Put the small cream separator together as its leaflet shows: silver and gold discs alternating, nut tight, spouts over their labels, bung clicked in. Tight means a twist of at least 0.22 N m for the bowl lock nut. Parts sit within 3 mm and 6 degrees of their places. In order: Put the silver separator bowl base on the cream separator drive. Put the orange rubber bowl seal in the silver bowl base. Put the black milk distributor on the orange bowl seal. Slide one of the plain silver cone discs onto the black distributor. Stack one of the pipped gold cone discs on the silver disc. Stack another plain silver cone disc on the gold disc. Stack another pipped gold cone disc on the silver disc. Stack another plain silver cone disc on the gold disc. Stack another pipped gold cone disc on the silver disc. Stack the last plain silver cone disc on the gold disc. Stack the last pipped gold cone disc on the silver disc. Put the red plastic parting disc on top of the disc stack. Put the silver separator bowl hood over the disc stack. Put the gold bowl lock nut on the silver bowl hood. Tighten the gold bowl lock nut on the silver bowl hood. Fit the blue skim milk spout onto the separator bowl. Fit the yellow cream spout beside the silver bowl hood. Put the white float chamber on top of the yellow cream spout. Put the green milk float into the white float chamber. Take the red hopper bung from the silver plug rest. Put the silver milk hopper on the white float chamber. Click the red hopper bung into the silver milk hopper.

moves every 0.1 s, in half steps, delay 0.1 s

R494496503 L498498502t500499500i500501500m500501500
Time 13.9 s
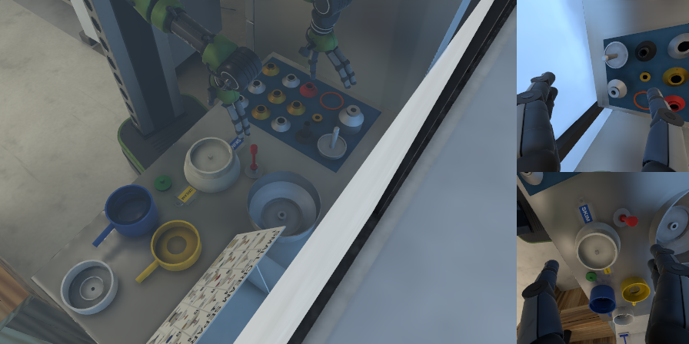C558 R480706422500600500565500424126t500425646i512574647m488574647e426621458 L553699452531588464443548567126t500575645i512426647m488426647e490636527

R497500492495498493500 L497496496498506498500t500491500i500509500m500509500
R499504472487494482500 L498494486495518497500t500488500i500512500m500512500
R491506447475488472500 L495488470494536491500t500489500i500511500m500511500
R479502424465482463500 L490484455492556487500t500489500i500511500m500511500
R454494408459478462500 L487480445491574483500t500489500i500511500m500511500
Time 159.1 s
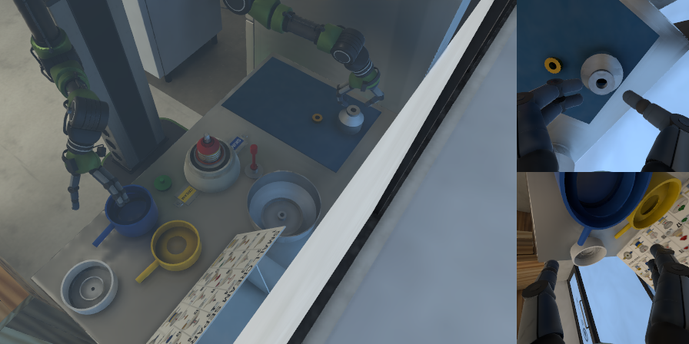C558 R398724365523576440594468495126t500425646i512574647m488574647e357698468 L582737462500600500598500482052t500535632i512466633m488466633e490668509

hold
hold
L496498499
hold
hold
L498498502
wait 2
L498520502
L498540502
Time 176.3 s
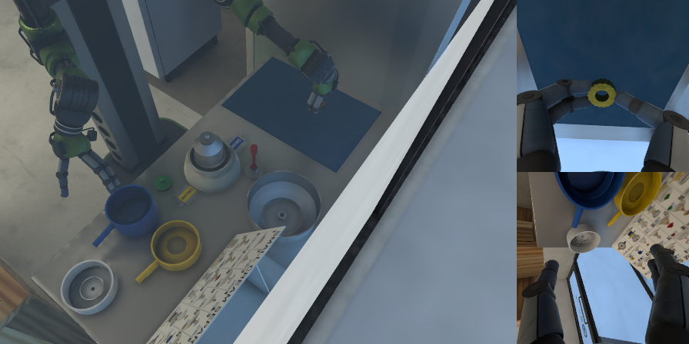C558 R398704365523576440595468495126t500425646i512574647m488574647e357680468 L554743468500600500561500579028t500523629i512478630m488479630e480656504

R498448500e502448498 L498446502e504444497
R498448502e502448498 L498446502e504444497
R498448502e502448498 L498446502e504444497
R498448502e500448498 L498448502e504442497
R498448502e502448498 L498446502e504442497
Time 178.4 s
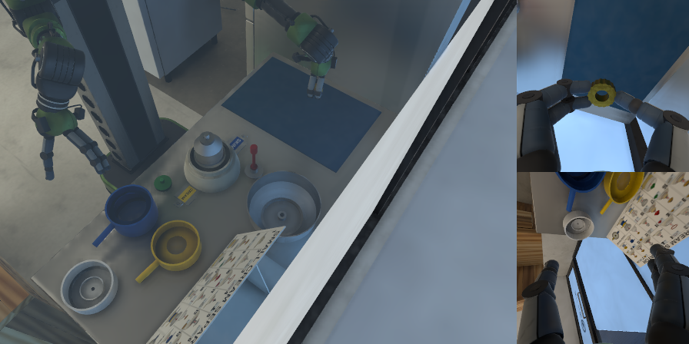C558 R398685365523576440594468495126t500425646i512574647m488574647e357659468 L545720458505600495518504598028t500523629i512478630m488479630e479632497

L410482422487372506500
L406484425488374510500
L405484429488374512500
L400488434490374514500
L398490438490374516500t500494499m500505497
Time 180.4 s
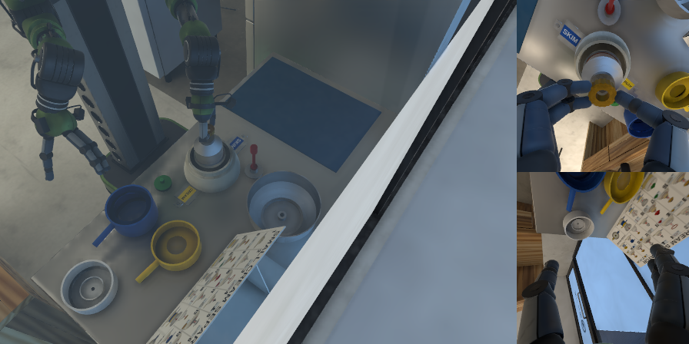C558 R398686365523576440594468495126t500425646i512574647m488574647e357659468 L465716417500600500500500400028t500523630i512478630m488479630e439656517

L498498502
hold
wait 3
L501498504
L501500504t500493496m500504498
hold
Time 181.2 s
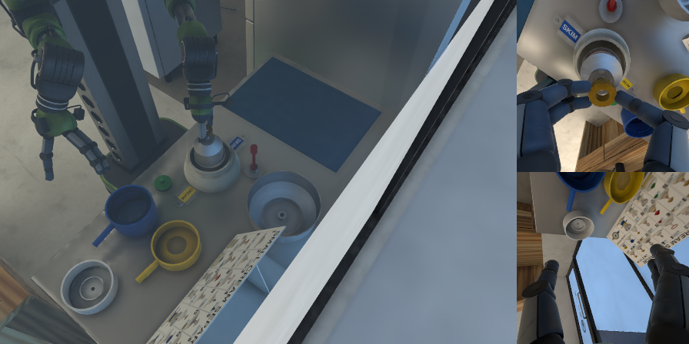C558 R398685365523576440594468495126t500425646i512574647m488574647e357659468 L465716417500600499501499400028t500523630i512478630m488479630e439656517

hold
hold
hold
L499502504
L497506505
L495510505
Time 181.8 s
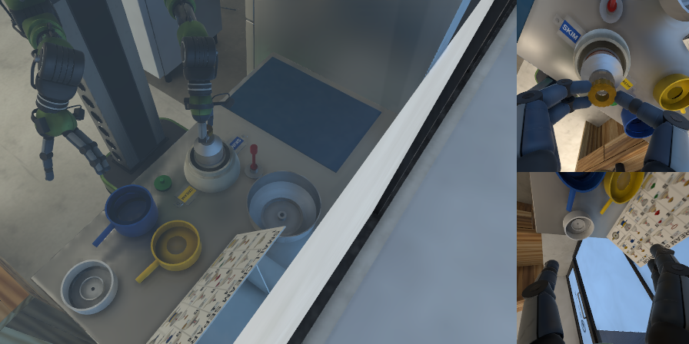C558 R398685365523576440594468495126t500425646i512574647m488574647e357659468 L465717417500600499501499400028t500523629i512478630m488479630e439656517

L496512503
L498512502
L498514502
L498512502
L498512502
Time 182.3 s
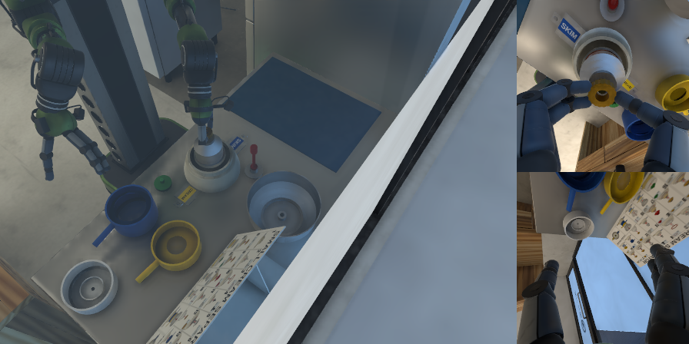C558 R398685365523576440594468495126t500425646i512574647m488574647e357659468 L465720417500600499501499400028t500523629i512478630m488479630e438656517

L500512502
hold
hold
L498498502
hold
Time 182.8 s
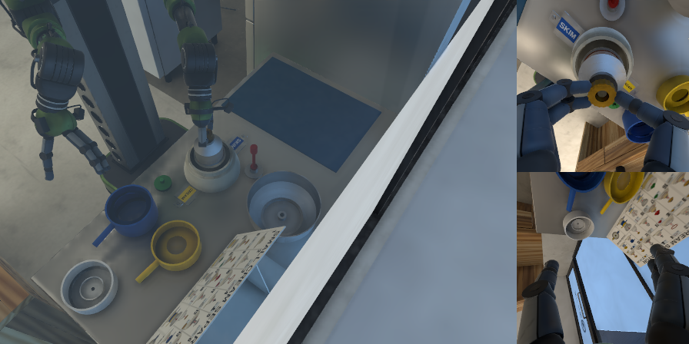C558 R398685365523576440594468495126t500425646i512574647m488574647e357659468 L465721417500600499501499400028t500523629i512478630m488479630e439656517

hold
hold
hold
hold
L503500504500524500500
L503500504500552500500
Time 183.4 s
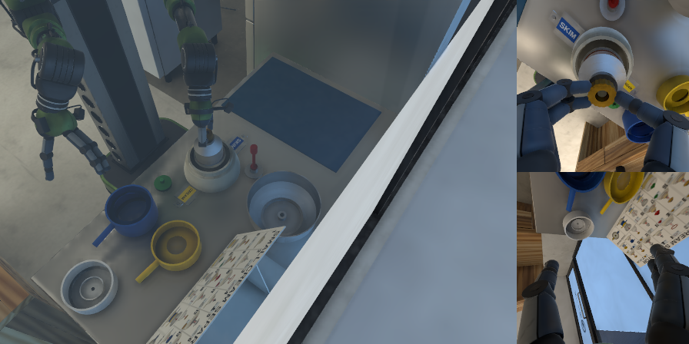C558 R398685365523576440594468495126t500425646i512574647m488574647e357659468 L465721417500600499501499400028t500523629i512478630m488479630e439656517

L503500504500590500500
L503500504500618500500
L500500502500636500500
L500500502500646500500
L500500502500650502500
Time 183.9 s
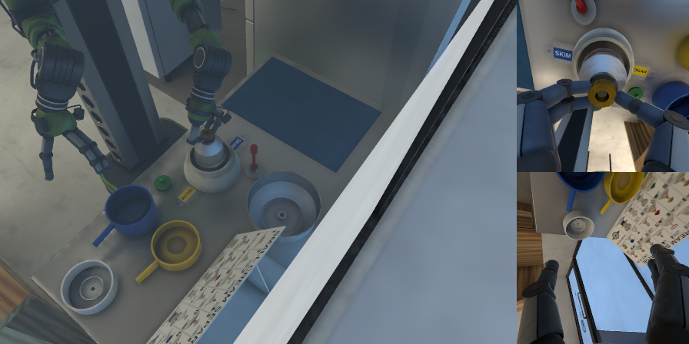C558 R398685365523576440594468495126t500425646i512574647m488574647e357659468 L465722417501600500433501426027t500523629i512478630m488479629e445652508

L498500502500650502500
L498500502500650502500
L498500502502650502500
L499500504502650502500
L497500505502650500500
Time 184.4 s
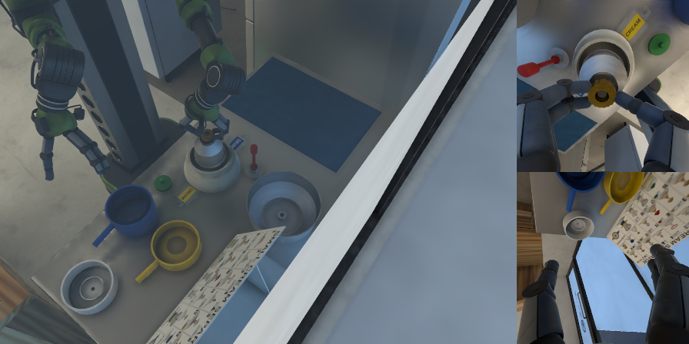C558 R398685365523576440594468495126t500425646i512574647m488574647e357659468 L465722417501600498404501527027t500523629i512478630m488479629e452639488

L497500505502650500500
L497500505504652499500
L499500506504652497500
L499500506504652497500t500494499i500507497m500504499
L499500506502650498500
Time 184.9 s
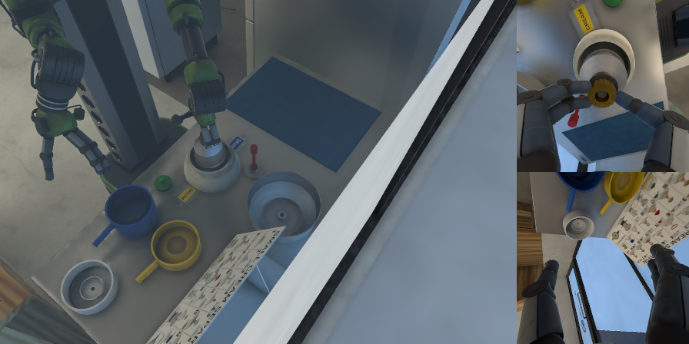C558 R398686365523576440594468495126t500425646i512574647m488574647e357659468 L465722417499600498481501598027t500523629i512478630m488479629e447630477

L499500504502650498500
L499500504500650498500
L499500504499650496500
L499500506499650496500
L499500504499652496500
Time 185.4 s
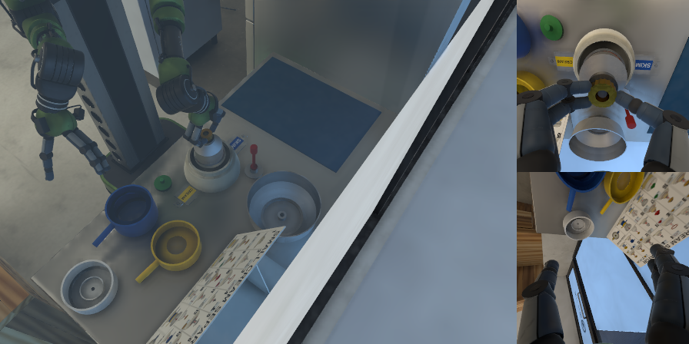C558 R398685365523576440594468495126t500425646i512574647m488574647e357659468 L465722417498600499579502561027t500523630i512478630m488480629e438644491

L499500504499652496500
L499500504497650496500
L499500504497648496500
L501500504498644498500t500495498i500505498m500503499
L501500504498626498500t500498499i500502499m500501500
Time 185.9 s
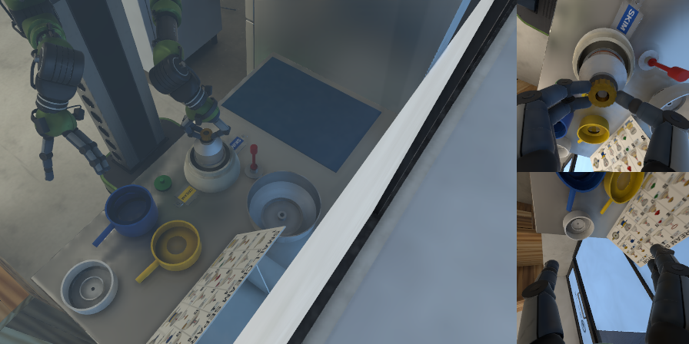C558 R398685365523576440594468495126t500425646i512574647m488574647e357659468 L465722417499600501590501457027t500523630i512478630m488480629e436654510

L502500502496600499500t500501500i500499500m500499500
L502500502496546499500t500502500i500498500m500498500
L500498502496488501500t500503500i500497500m500496500
L499498504498430500500t500503500i500497500
L499498504500392500500i500498500
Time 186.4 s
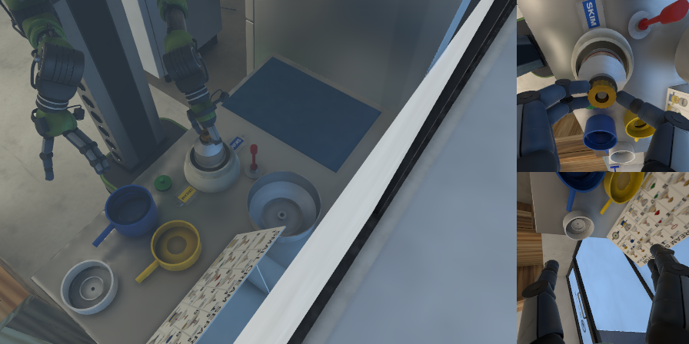C558 R398685365523576440594468495126t500425646i512574647m488574647e357659468 L465722417500600500564500423033t500526630i512475630m488477630e436656514

L500498502500368500500
L500498500500356498500
L500498500500352498500m500499500
L500496502502350498500
L501496504502350500500
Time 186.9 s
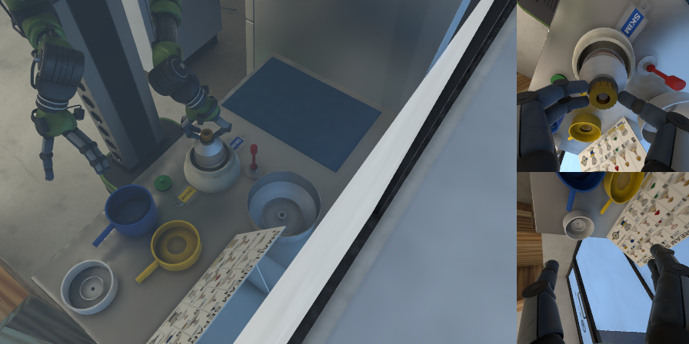C558 R398685365523576440594468495126t500425646i512574647m488574647e357659468 L465722417499600499599501511036t500527630i512474630m488475630e436648498

L501496504502350502500m500499501
L501496504502350502500
L499496504502352502500
L497496507502352502500
L497496507503350504500
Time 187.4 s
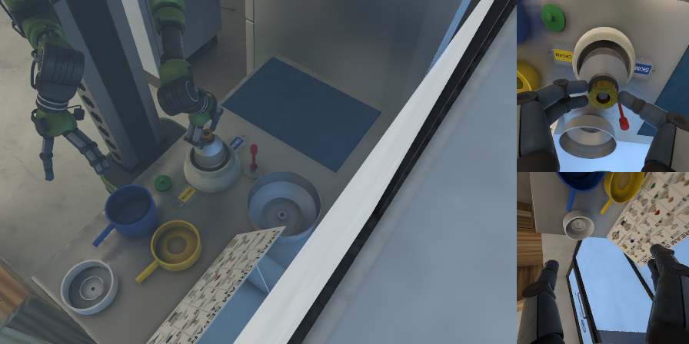C558 R398686365523576440594468495126t500425646i512574647m488574647e357659468 L465722417501600498534501594037t500527630i512474630m488474631e444634479

L499496506501350504500
L499496504501350504500
L499496504501350504500
L497496505499350504500
L497498505499350504500
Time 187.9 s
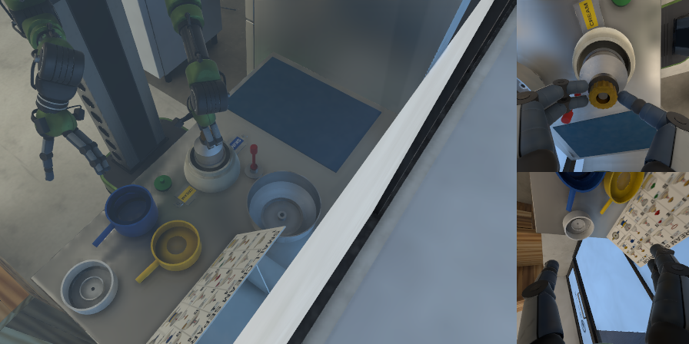C558 R398686365523576440594468495126t500425646i512574647m488574647e357659468 L465722417502600500431501573037t500527630i512474630m488474631e451634482

L496498503498350502500
L498498500496350503500
L498498500496350503500
L496498503496350503500
L496496503496350503500
